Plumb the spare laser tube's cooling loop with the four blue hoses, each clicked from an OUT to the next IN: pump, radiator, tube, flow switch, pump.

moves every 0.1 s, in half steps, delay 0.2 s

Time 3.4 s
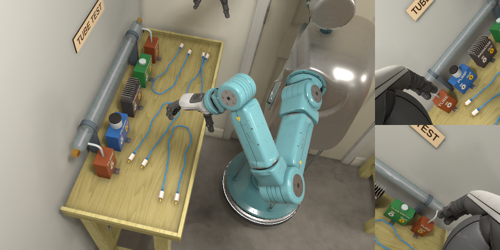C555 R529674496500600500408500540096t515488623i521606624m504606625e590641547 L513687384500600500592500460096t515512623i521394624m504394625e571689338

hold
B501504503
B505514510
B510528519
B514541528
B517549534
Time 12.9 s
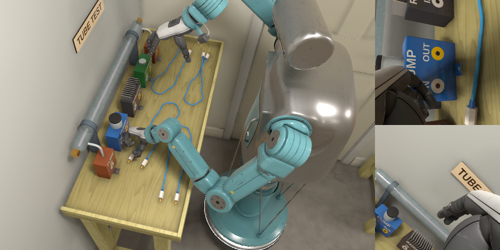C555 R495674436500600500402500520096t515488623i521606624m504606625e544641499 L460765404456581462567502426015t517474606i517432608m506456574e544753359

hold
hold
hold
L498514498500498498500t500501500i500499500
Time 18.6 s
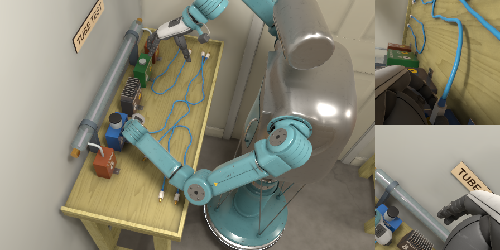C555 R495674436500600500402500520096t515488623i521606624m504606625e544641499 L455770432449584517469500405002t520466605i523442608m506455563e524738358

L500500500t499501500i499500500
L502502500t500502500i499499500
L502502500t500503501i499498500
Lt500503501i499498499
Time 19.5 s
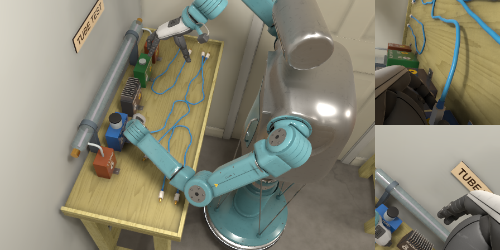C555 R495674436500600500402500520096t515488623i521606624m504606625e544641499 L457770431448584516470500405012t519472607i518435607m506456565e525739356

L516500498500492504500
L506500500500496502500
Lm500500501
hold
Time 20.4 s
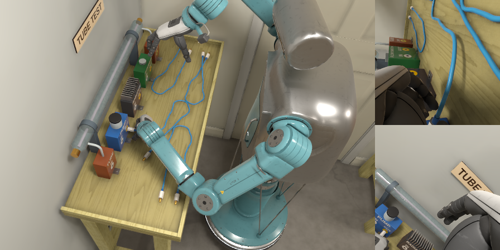C555 R495674436500600500402500520096t515488623i521606624m504606625e544641499 L462770430443581511480500402009t518470607i518436608m506457574e532744352

L498500500t500499500i500505500
L496500500t500498500i500505500
L494498502t500497500i501505500
L494498502t500496500i501505500
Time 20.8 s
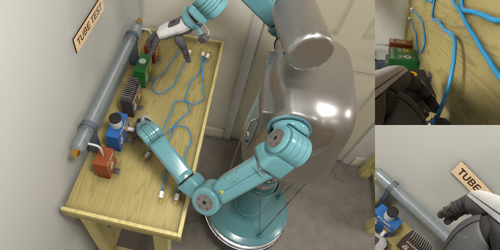C555 R495674436500600500402500520096t515488623i521606624m504606625e544641499 L463770430444582512480500402003t518467607i518442608m506457574e531744352

L494500500i500500499
L490500500t500498498i500503498
L486498500t501492495i502509495m500500498
L484498500t501487492i503514492m500500497
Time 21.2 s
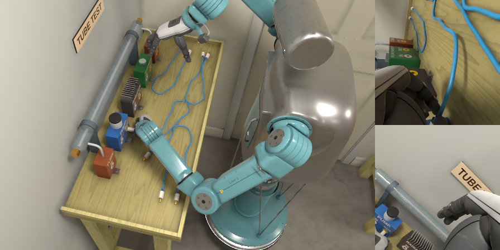C555 R495674436500600500402500520096t515488623i521606624m504606625e544641499 L462770430444582512479500402000t518465607i519445608m506457574e531743353

L480496499t501486492i502515491m500500497
L478494499m500500497
L476492499m500500497
L474490499i502514492m500500497
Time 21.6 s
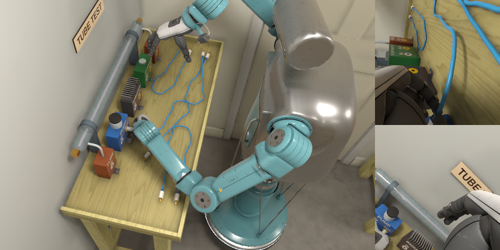C555 R495674436500600500402500520096t515488623i521606624m504606625e544641499 L460770431444582512479500402000t518463605i520446607m506457571e529742354

L474490497m500500497
L474490497
Lm500500497
hold
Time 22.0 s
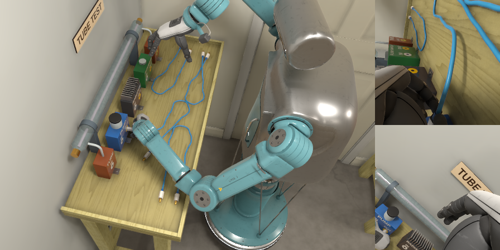C555 R496674436500600500402500520096t515488623i521606624m504606625e544641499 L460770431445583512478500402000t519463605i519446607m506456567e529742354

Lm500500497
L480492497
L486494496
L492498498m500499499
L498500498
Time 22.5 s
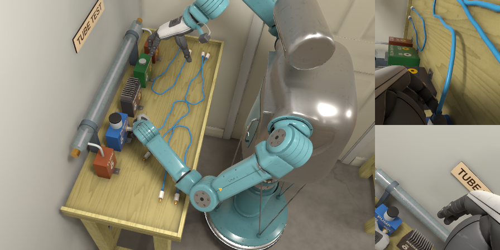C555 R496674436500600500402500520096t515488623i521606624m504606625e544641499 L460770431444582512479500402000t519463605i519446607m506456564e529742354

L502500498
L502502500
L502502500t501488494i503513492
Lt500492496i502510495m500499499
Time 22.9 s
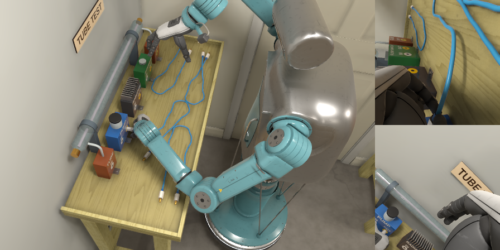C555 R495674436500600500402500520096t515488623i521606624m504606625e544641499 L460770431443582512479500402000t518463605i519446608m506456563e530743354

Lt500495498i501508497
Lt500493497i502509496
Lt500490495i502511494
Lt501488493i503513492
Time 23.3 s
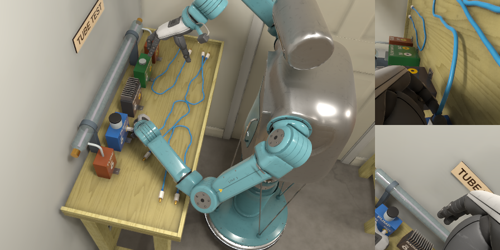C555 R495674436500600500402500520096t515488623i521606624m504606625e544641499 L460770431444582512479500402000t518464606i519446608m506455562e530743354

L502502500t501487493i501514491m500500501
L504502500t501485492i502515490
hold
hold
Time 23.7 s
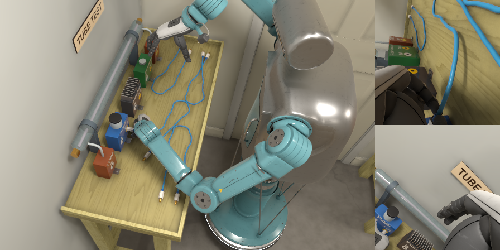C555 R495674436500600500402500520096t515488623i521606624m504606625e544641499 L460770431444582512480500402000t518464606i519446608m506455563e530743354

L500500500
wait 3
L502500500t501486492i503514491
Lt500494497i501505495m500502503
Lt500503498i499492498m500503506
L500500500t499510500i498487499m500501509
L500494500t500511502i498486500m500500507
L500486500t500509503i499491501m500499505
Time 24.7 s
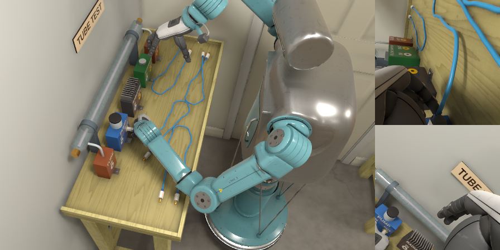C555 R495674436500600500402500520096t515488623i521606624m504606625e544641499 L460770431444582512480500402000t517464605i519444608m506457566e530743354

L506476494500494500500t500504501m500500503
L516466486500486500500i500500501
L525458471500466500500t500500499i500501500
L531456459500446500500
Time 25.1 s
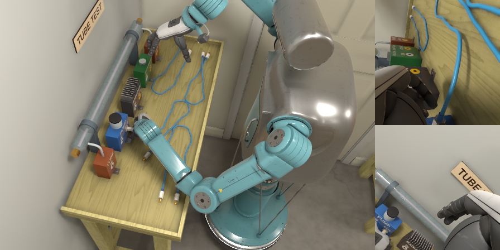C555 R495674436500600500402500520096t515488623i521606624m504606625e544641499 L461768430444582511481500402016t517475607i517431608m506456573e530743353

L527468461500432500500
L519484467500424500500e539536541
L515494472500420500500
L513498474498418500500e518520556
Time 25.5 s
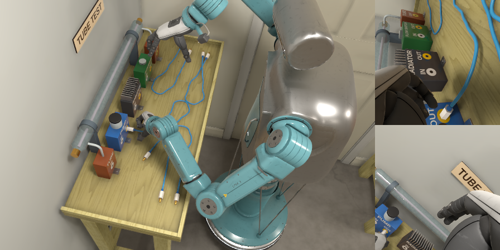C555 R495674436500600500402500520096t515488623i521606624m504606625e544641499 L467760422443582491516500401015t517475606i517432608m506457574e536747351

L513504474498420500500e495502542
L513508472498424500500e487494532
L517520469498432500500e499500530
L519530467498444500500
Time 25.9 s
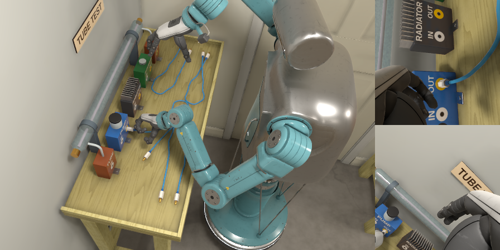C555 R495674436500600500402500520096t515488623i521606624m504606625e544641499 L470759415458582461568500427015t517475606i517432608m506457574e540751361

L517530475498462500500
L512522484500478500500
L506512492500490500500
hold
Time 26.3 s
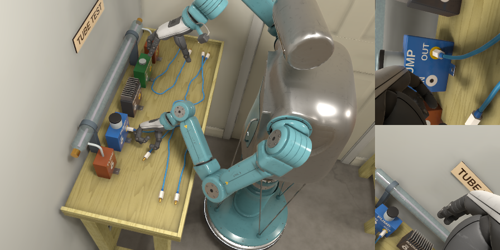C555 R495674436500600500402500520096t515488623i521606624m504606625e544641499 L475764408477582447592500461015t517475606i517432608m506457574e541752366

hold
hold
L500514500500510500500
L500528498500518500500
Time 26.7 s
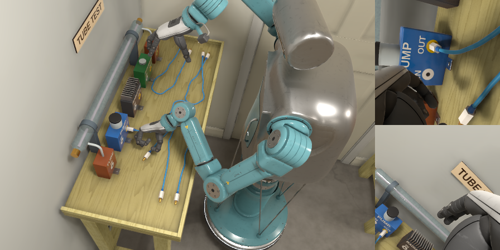C555 R495674436500600500402500520096t515488623i521606624m504606625e544641499 L475766407480582446594500465015t517475606i517432608m506457574e542753367

L500540494500524500500
L500544496500524502500
L500540498500518502500
L500530498t500497500i500503500
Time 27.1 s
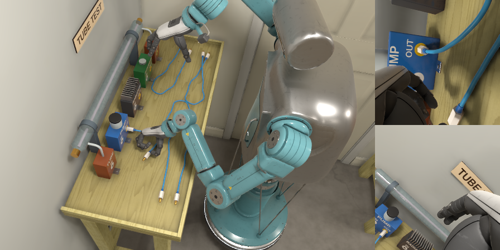C555 R495674436500600500402500520096t515488623i521606624m504606625e544641499 L475772406473581449588500453015t517474606i517432608m506457574e544754362

L500516498t500495500i501505500
L500510500
L500506500i501505500
L500504500t500498500i500505500
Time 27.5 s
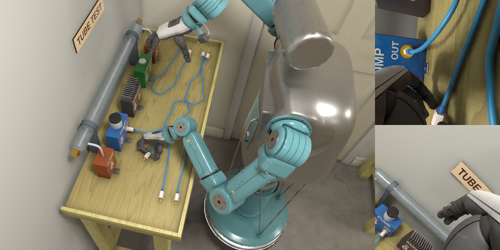C555 R495674436500600500402500520096t515488623i521606624m504606625e544641499 L475777406469581450585500448012t518472606i517434608m506457574e547755357

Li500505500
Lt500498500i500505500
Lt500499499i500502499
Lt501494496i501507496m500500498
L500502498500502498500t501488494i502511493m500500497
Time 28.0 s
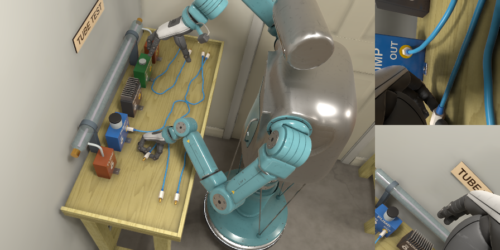C555 R495674436500600500402500520096t515488623i521606624m504606625e544641499 L475778406469581450585501448006t517469606i518440608m507457574e547755357

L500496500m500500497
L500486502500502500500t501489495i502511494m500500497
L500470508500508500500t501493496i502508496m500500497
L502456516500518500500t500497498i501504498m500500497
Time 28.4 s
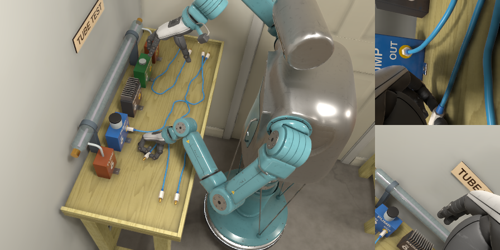C555 R495674436500600500402500520096t515488623i521606624m504606625e544641499 L475777406469581451585500447003t518467606i518441607m507457571e547755357

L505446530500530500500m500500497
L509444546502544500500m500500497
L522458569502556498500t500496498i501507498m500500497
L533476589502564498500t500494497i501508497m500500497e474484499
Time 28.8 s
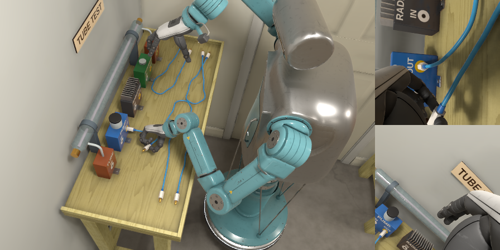C555 R495674436500600500402500520096t515488623i521606624m504606625e544641499 L475768411461582457575500433002t518466606i519441607m507457567e544753356

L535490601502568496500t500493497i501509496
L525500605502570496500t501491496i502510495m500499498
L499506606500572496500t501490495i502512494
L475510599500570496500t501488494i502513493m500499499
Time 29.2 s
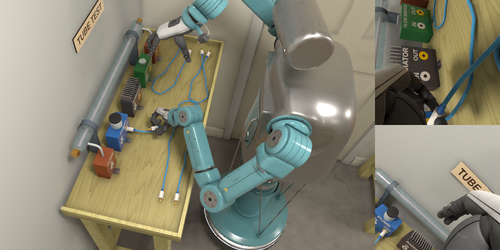C555 R495674436500600500402500520096t515488623i521606624m504606625e544641499 L481763431448583480536500407002t518466606i518442607m507457564e539750356

L460518583502564496500t501487493i503514492m500499499
L456528563504556498500
L459528541504540498500
L467524525502524498500
